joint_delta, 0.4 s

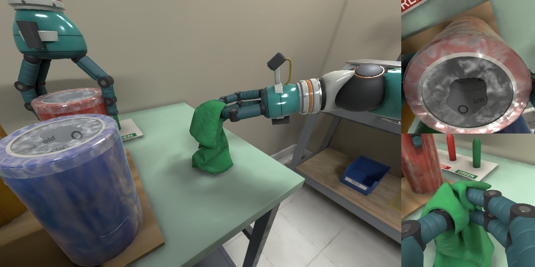R joints 44 50 -45 94 -57 30 -157, 528 -56 134, 34 90 -27, 94 -35 1, 0, tips 0 -10 144, 12 5 145, -12 5 145. L joints 90 61 -79 94 -84 83 -34, 492 214 154, -1 0 -100, 7 -100 0, 97, tips 0 58 146, 12 -55 147, -12 -57 147. Torso joints 484. Base. Head -2 30. Camera 199 -3 265, 87 -3 -50, -3 -100 0

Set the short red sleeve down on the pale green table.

R499499501499501501498500t500527484i500480489m500479489 L528472505460519522355485t500467498i500530499m500530499 B500500500
